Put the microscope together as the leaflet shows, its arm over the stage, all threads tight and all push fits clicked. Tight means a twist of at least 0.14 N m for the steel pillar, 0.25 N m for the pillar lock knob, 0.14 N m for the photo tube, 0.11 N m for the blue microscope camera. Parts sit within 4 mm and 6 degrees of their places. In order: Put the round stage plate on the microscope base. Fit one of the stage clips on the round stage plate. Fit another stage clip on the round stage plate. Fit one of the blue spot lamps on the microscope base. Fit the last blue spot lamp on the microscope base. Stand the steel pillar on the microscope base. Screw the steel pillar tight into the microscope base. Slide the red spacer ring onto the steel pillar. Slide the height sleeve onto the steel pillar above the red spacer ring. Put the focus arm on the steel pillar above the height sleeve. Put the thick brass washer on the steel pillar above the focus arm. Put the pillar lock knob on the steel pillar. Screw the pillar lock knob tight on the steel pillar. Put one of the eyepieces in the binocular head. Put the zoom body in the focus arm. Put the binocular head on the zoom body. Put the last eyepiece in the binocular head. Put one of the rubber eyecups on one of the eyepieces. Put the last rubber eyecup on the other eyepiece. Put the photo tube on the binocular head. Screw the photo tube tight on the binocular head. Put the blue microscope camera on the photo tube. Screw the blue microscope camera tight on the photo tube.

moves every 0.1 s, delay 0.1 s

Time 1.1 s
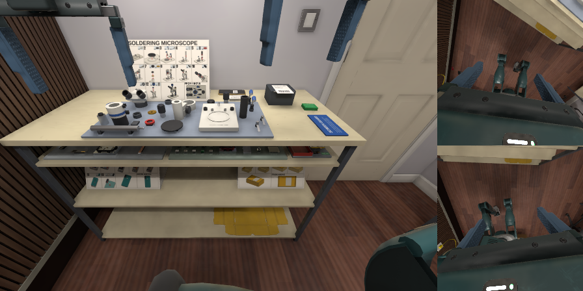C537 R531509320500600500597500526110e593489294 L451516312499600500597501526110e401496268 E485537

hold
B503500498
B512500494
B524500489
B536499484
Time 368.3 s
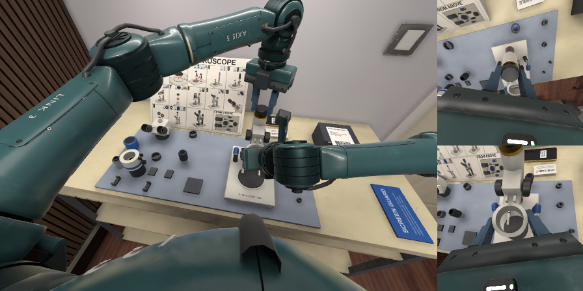C546 R527590329494571570600500508066e605545288 L532571353500600500581500441036e465527320 E510546

hold
hold
hold
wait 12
L500500500500494500500
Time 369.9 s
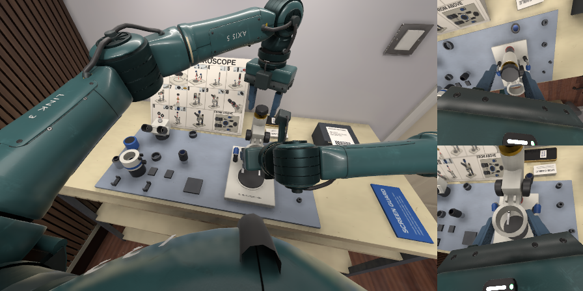C546 R527590329494571570600500508066e605545288 L532571353500600500581500441055e465527320 E510546

L500500500500482500500
L500500500500473500500
L500500500500469500500
L500500500500469500500
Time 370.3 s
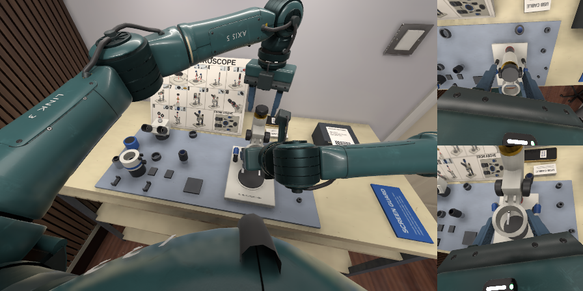C546 R527590329494571570600500508066e605545288 L532571353500600500592500461055e465527320 E510546

L500500500500470500500
L500500500500469500500
L501500501500469500500
L501500501500469500500
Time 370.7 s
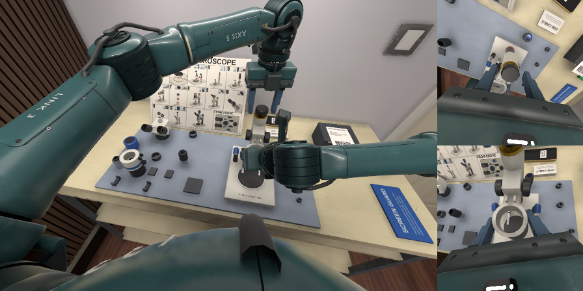C546 R527590329494571570600500508066e605545288 L532571353500600500600500507055e465527320 E510546

L500500500500469500500
L500500499500469500500
L500500500500470500500
L500500500501470500500
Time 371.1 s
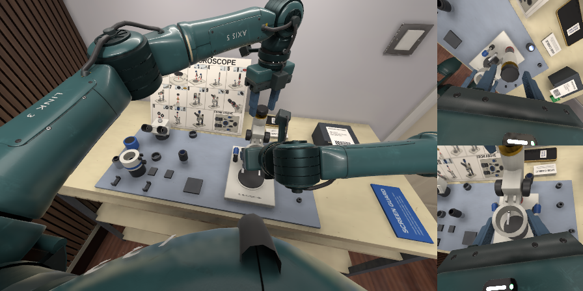C546 R527590329494571570600500508066e605545288 L532571353500600500586500551055e465526320 E510546

L500500500501469500500
L499500500500469500500
L499500500500469499500
L500500500500469500500
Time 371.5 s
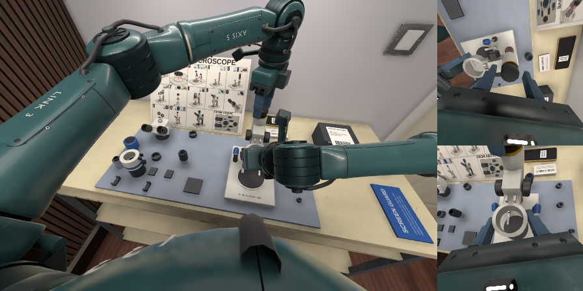C546 R527590329494571570600500508066e605545288 L532571353500600501554500584055e465526320 E510546

L500500500500469500500
L500500500500469500500
L500500500500469500500
L500500500500470500500
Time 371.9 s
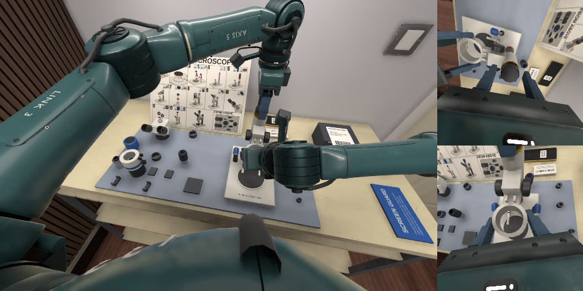C546 R527590329494571570600500508066e605545288 L532571353500600501510499599055e464525320 E510546

L500500500500470500500
L500500500500469500500
L500500500500469500500
L500500500500469500500
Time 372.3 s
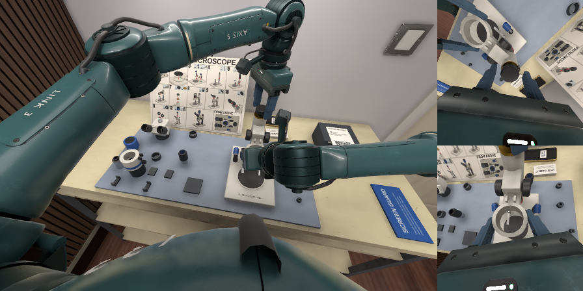C546 R527590329494571570600500508066e605545288 L532571353500600500465499593055e465525320 E510546

L500500500500469500500
L500500500500469500500
L500499500500475500500
L500499500501488500500
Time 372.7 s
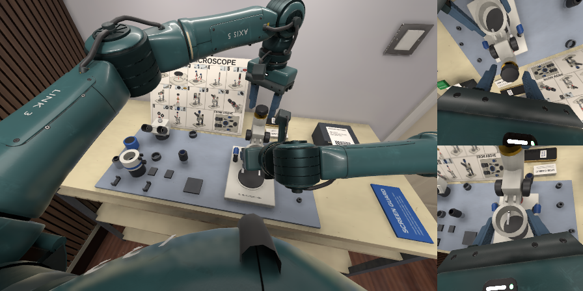C546 R527590329494571570600500508066e605545288 L532571353499600500426499567055e465525320 E510546

L500500500501497500500
hold
hold
hold
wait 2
